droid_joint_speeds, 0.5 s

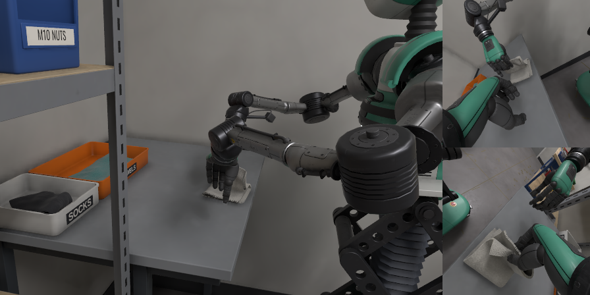R joints 50 36 -54 99 70 -75 -47, 467 -71 83, 16 -15 -97, -4 99 -16, 1, tips 18 32 126, 20 50 125, 4 47 125, -12 47 121, -28 90 109. L joints 57 61 -68 110 95 -50 -41, 432 123 101, 6 -9 -99, -22 97 -10, 41, tips 15 -19 125, 21 -75 125, 4 -75 126, -13 -75 122, -28 -77 109. Torso joints 308. Base. Camera 279 942 470, 20 -94 -29, -97 -22 5

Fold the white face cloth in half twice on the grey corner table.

[-0.12, 0.32, 0.28, 0.10, 0.40, 0.02, -0.26, 1.00, 0.000, 0.000, 0.000, 0.000, 0.000, 0.000, 0.000, 0.000, 0.000, 0.000, 0.000, 0.000, 0.000, 0.000, 0.000, 0.00, 0.00, 0.00, 0.00, 0.00, 0.00, 0.00, 0.57, 0.000, 0.000, 0.000, 0.000, 0.000, 0.000, 0.000, 0.000, 0.000, 0.000, 0.000, 0.000, 0.000, 0.000, 0.000, 0.000, 0.000, 0.000, 0.000]
